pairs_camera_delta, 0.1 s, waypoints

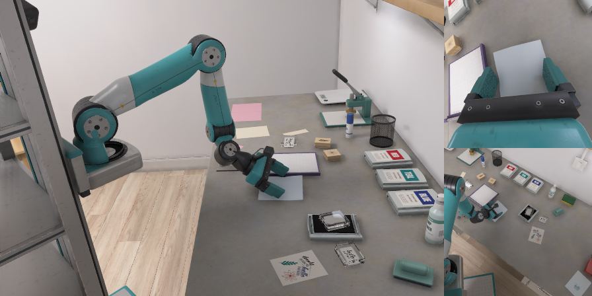R 180 103 1224, 88 47 11, -25 64 -73, 85. Camera 686, -9 -89 -45

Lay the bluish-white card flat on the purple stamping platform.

position x=+30 y=-7 z=+8 rotation rx=+1.6 ry=+6.1 rz=+3.2 grip=-3
